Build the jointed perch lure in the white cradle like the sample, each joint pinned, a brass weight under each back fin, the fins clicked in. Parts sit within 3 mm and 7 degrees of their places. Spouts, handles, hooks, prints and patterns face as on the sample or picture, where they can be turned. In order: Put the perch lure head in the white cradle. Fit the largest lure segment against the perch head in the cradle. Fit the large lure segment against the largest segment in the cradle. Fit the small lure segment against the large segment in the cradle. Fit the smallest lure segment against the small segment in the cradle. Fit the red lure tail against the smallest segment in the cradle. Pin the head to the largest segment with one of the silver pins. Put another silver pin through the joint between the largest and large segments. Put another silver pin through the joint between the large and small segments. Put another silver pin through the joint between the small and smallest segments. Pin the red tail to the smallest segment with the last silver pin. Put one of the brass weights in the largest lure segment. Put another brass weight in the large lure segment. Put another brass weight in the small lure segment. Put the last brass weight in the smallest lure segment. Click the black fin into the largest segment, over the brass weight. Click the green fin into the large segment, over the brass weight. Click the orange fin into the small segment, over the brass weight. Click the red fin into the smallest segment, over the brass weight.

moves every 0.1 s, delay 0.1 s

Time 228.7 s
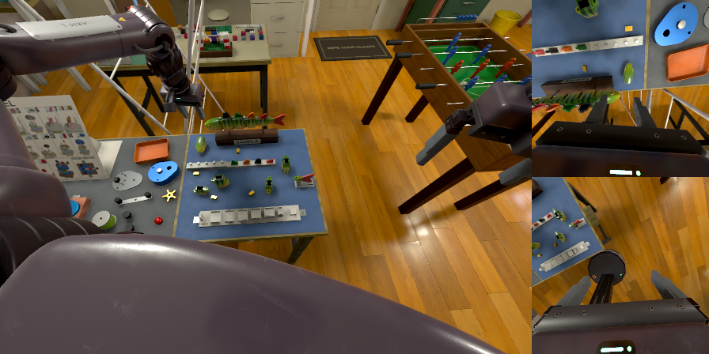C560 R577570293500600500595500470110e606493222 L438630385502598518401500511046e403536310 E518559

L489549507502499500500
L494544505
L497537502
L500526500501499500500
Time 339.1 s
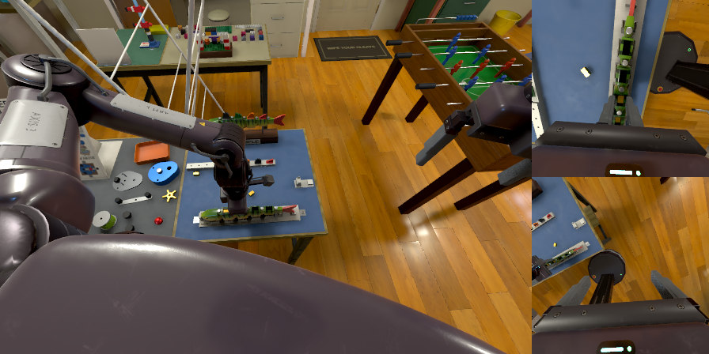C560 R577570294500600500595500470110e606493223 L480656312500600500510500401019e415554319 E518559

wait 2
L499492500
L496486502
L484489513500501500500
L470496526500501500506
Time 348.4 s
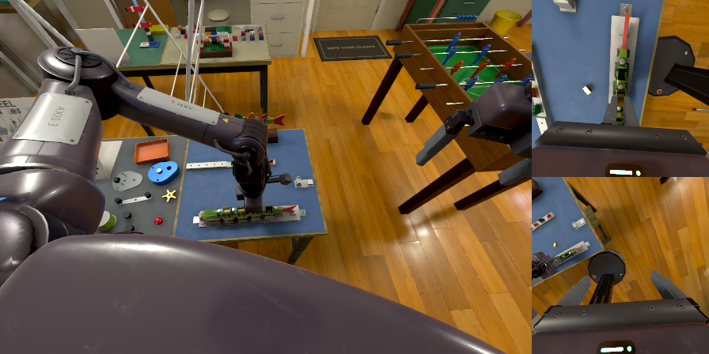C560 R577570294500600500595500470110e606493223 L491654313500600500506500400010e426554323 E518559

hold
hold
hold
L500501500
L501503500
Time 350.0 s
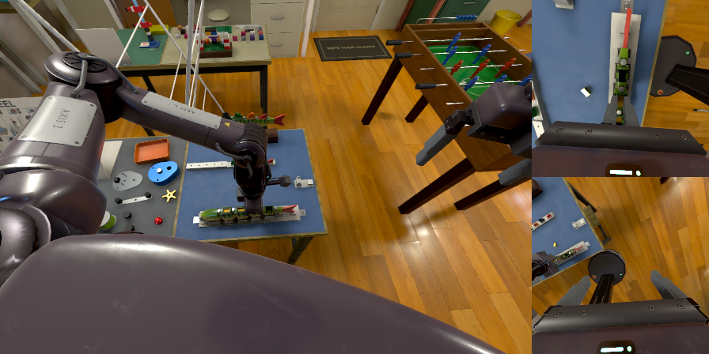C560 R577570294500600500595500470110e606493223 L491657313500600500506500400010e426555323 E518559

hold
hold
hold
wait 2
L499492501500498500500
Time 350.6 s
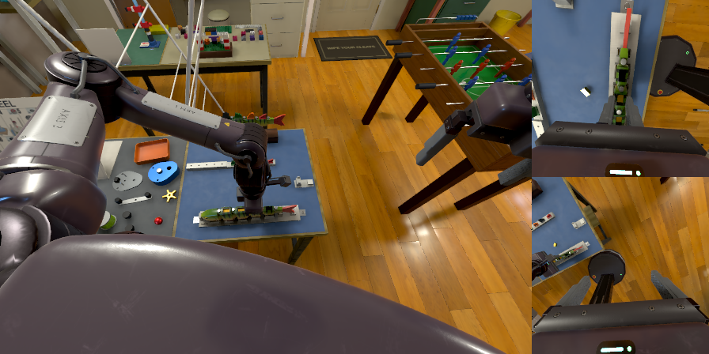C560 R577570294500600500595500470110e606493223 L491657313500600500506500400019e426555323 E518559

L498486505500494500506
L496490516500483500500
L494498527500472500500
L491506533500467500500
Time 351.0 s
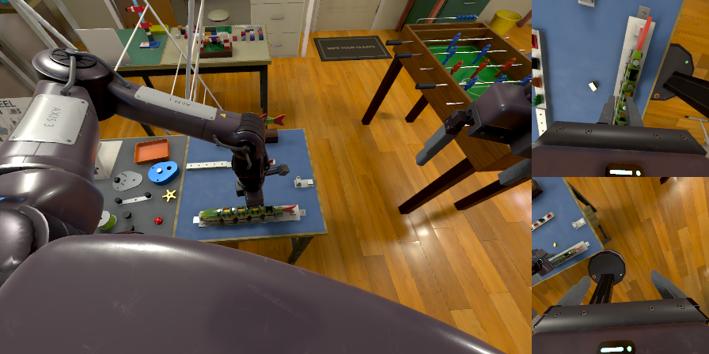C560 R577570294500600500595500470110e606493223 L490654318500600500525500403019e424554323 E518559

L491513533501466500500e497504499
L493522527501472500500e502509500
L496528519500480500500
L497524509500489500500
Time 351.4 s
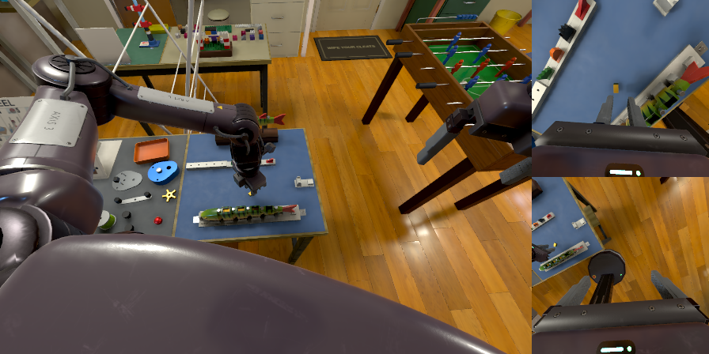C560 R577569293500600500595500470110e606493223 L487661331500600500565500424025e422556322 E518559

L499515502
L500507500
L500503499
hold
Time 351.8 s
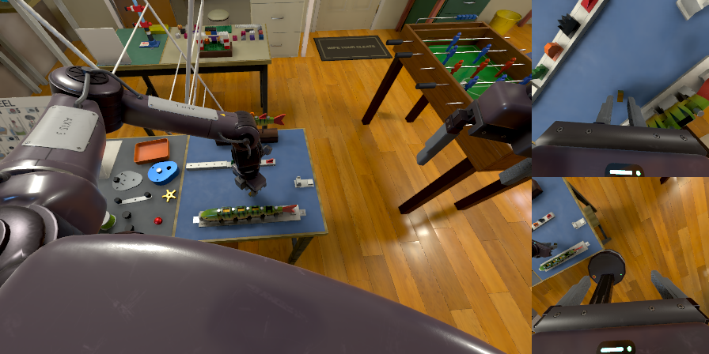C560 R577570293500600500595500470110e606493223 L486667333499600499569500428025e424560322 E518559

hold
hold
L500503500500499500500
L500507501
L500508500
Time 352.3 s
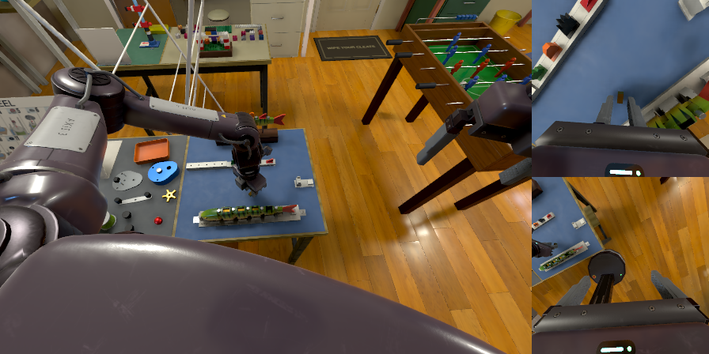C560 R577570293500600500595500470110e606493223 L487668333499600499570500429025e424561322 E518559

L500506499
L500503499
hold
hold
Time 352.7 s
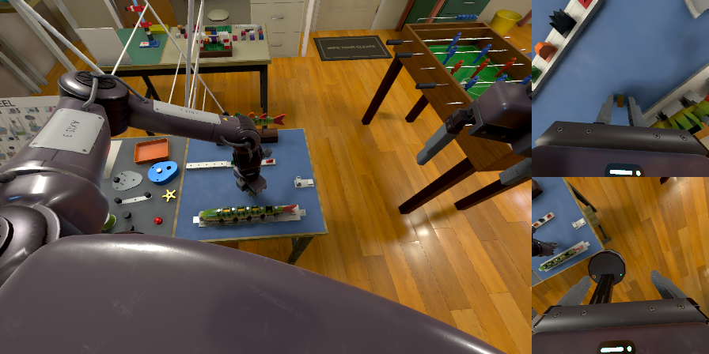C560 R577570293500600500595500470110e606493223 L487671333499600499570500428025e425562322 E518559

L500499499501500499482
hold
L499500499500500500500
hold
hold
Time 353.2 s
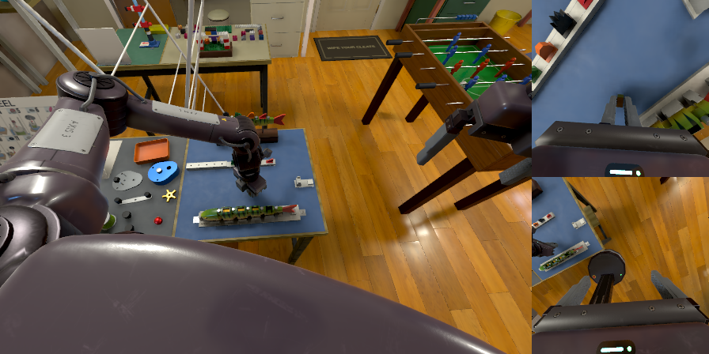C560 R577570293500600500595500470110e606493223 L487671333500600500570500428014e425562322 E518559

hold
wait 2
L500493499
L500486498500501500500
L503474495500505500500
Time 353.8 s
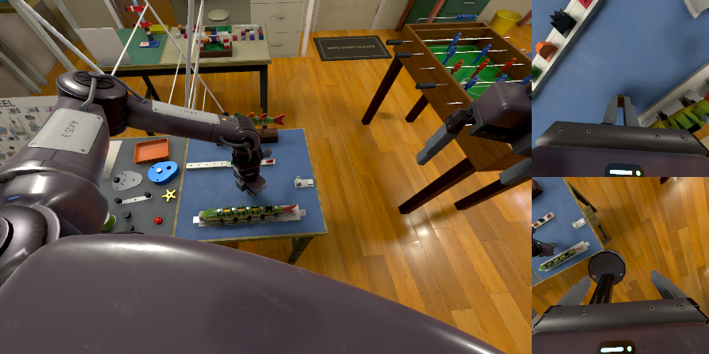C560 R577570293500600500595500470110e606493223 L487670333500600500570500428010e425562322 E518559

L507466489500510500500
L514466481500518500500
L519472473500526500500
L522479470500529501500
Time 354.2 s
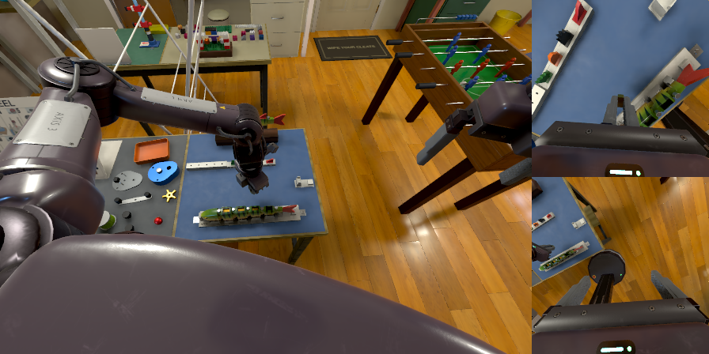C560 R577570293500600500595500470110e606493223 L490657329500600500557500418010e424556322 E518559

L522486471500529501500e525492507
L519495475500526500500e522494506
L514503479500520500500
L509507487500512500500
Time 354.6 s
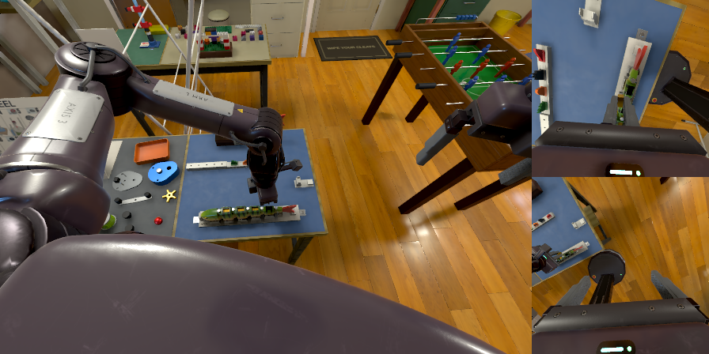C560 R577570294500600500595500470110e605494223 L499651318500600500522500402010e433553325 E518559

L503508494499505500500
L500506498
L499502499500500499500
hold
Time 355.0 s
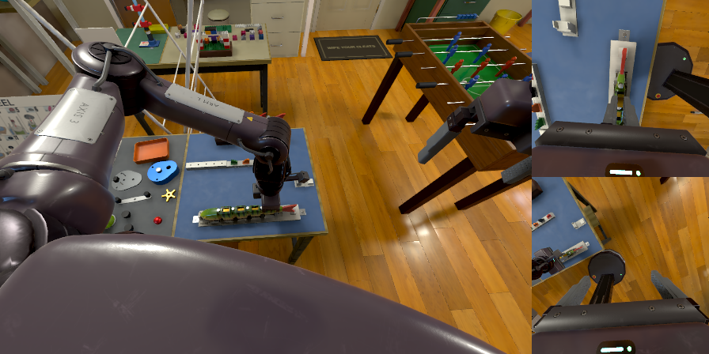C560 R577569294500600500595500470110e605493223 L502653313499600500507500400010e437553326 E518559

L499500499
hold
hold
L500501500
L501502500
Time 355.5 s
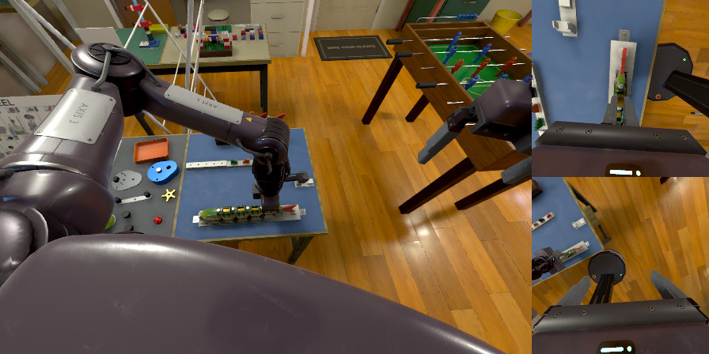C560 R577569293500600500595500470110e605493223 L502654313500600500507500400010e437553326 E518559

L501503500
L500504499
L499506499
L499506499
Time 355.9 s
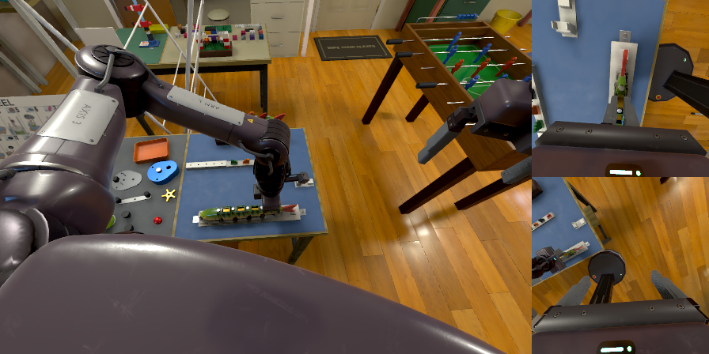C560 R577569293500600500595500470110e605493223 L503655314500600500507500400010e437554326 E518559

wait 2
L499500500
hold
L499500499500500500509
L499499499
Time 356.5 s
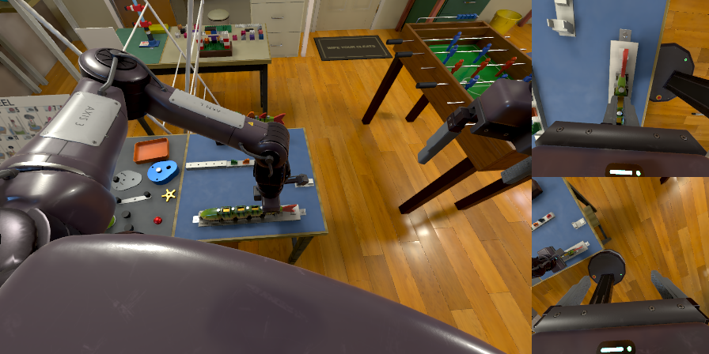C560 R577569293500600500595500470110e605493223 L502657314500600500507500400010e437555326 E518559

hold
hold
hold
hold
hold
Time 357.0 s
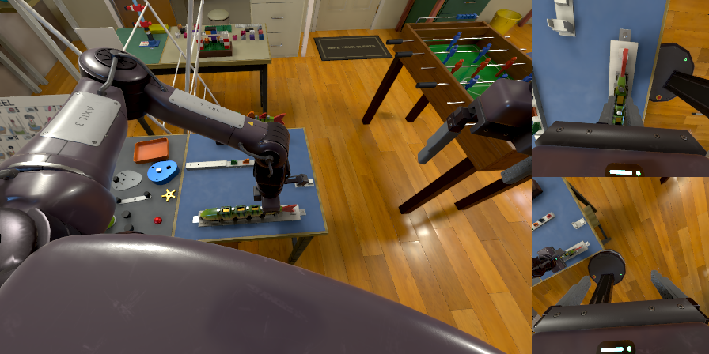C560 R577569293500600500595500470110e605493223 L502657314500600500507500400019e437555326 E518559

hold
L499493501
L498488505
L495489520
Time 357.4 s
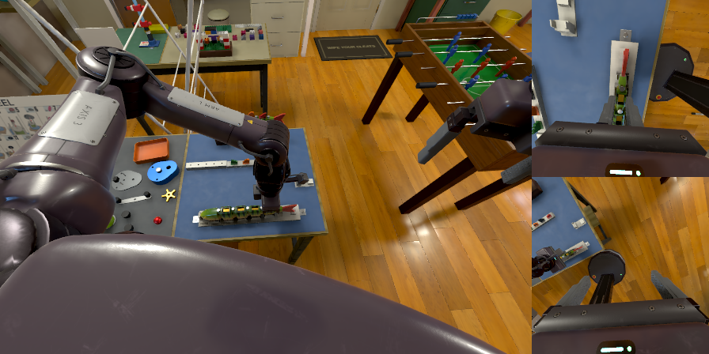C560 R577569293500600500595500470110e605493223 L502655314500600500507500400019e437555326 E518559

L492494536500500500503
L490499546
L489502548
L489503549
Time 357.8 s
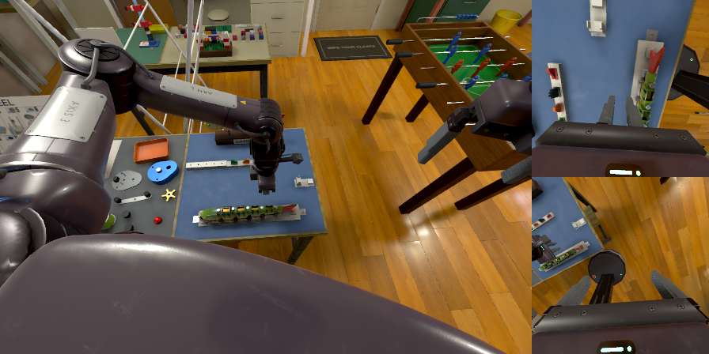C560 R577569294500600500595500470110e605493223 L499654331500600500507500400019e434552325 E518559

L489503548
L490504547
L490505546e514498502
L490506541e517501503
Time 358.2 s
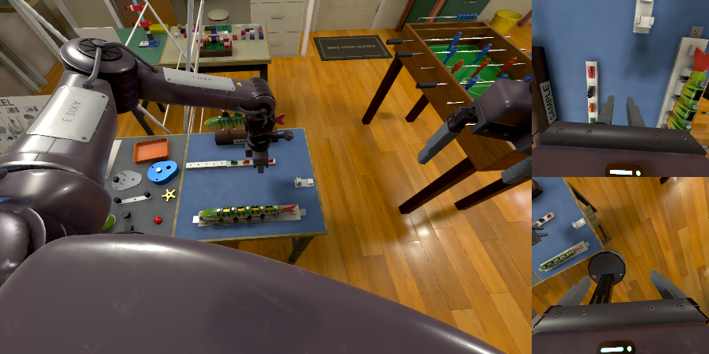C560 R577569293500600500595500470110e605493222 L495656352500600499507499400022e434552325 E518559

L493505534
L494506521
L497505512
L499503504
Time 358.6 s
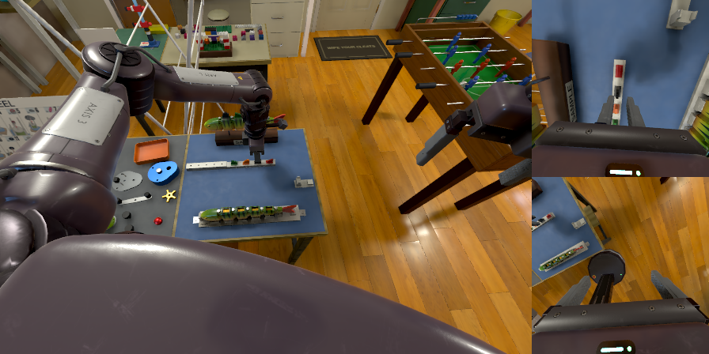C560 R577570293500600500595500470110e606493222 L491659365500600499507499400022e440553326 E518559

L499501500
hold
hold
L499500499500499500500
hold
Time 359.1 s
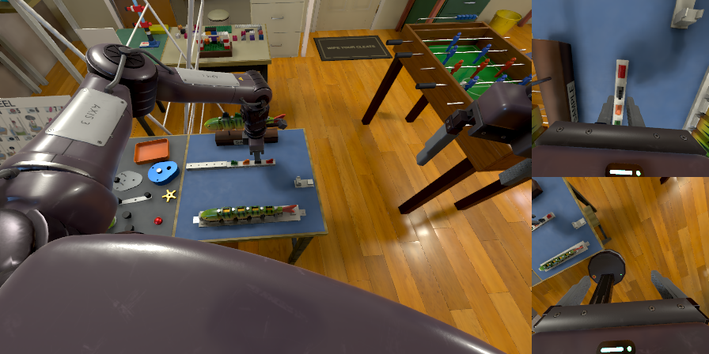C560 R577570293500600500595500470110e606493222 L491660366500600500507500400022e441554326 E518559

hold
hold
L500504499
L501509499
L500514499
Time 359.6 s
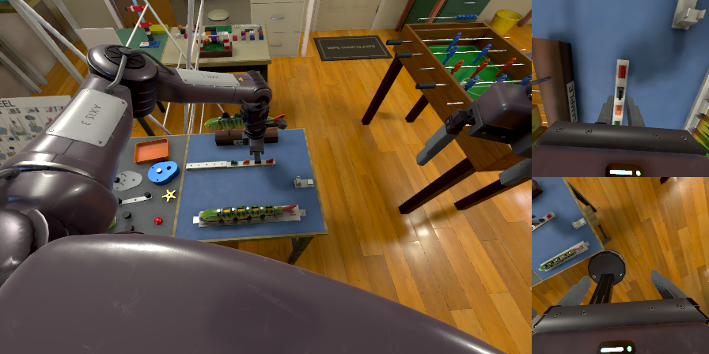C560 R577570293500600500595500470110e606493222 L492661367500600500507500400022e441555326 E518559

L500517500
L499514499
L499508499
L500503499
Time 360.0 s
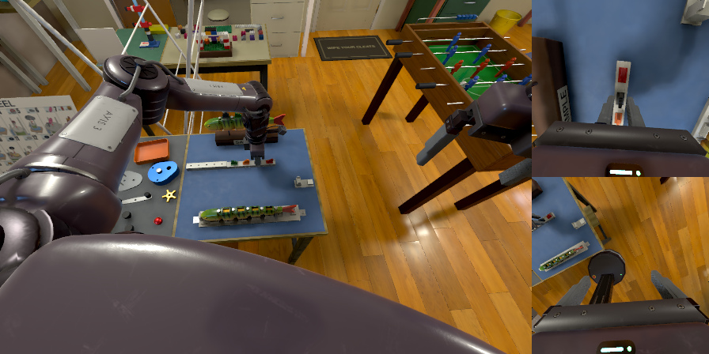C560 R577570293500600500595500470110e606493222 L492668367500600500508500400022e443559325 E518559

hold
hold
L499499499500499500478
hold
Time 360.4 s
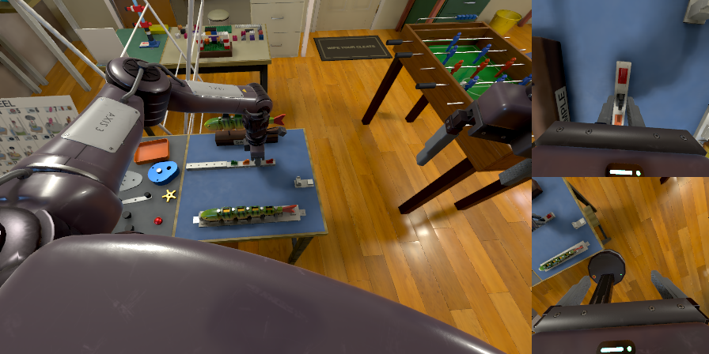C560 R577570293500600500595500470110e606493222 L492669367500600500508500400022e444559325 E518559

hold
hold
hold
hold
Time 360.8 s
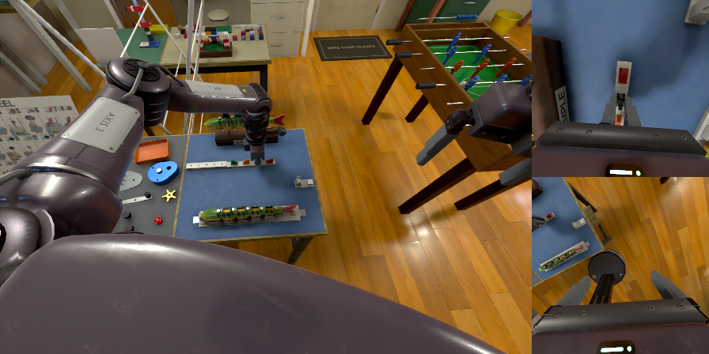C560 R577570293500600500595500470110e606493222 L492669367500600500508500400007e444559325 E518559

hold
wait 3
L500492499
L499485496
L493481483
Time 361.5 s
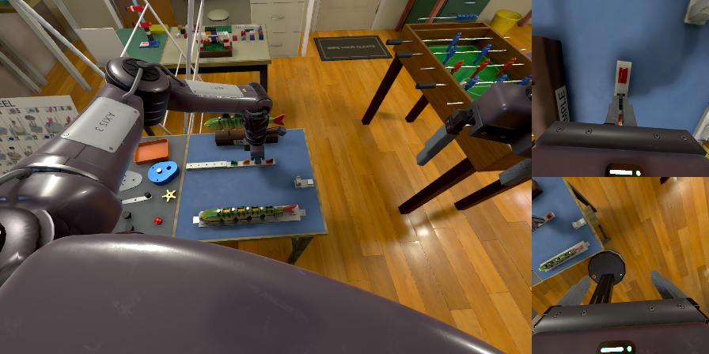C560 R577570293500600500595500470110e606493222 L492669367500600499508499400005e443559325 E518559

L486480469
L482481460
L480482456
L480484455
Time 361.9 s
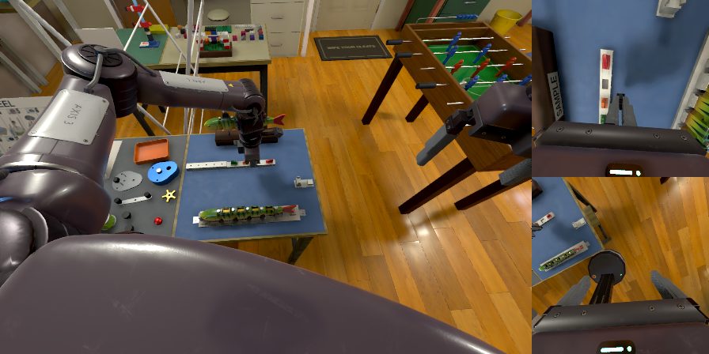C560 R577570293500600500595500470110e606493222 L487659355500600500508500400005e430553324 E518559

L481485455
L482486455
L481487455e474493488
L481488454500501500500e475494487
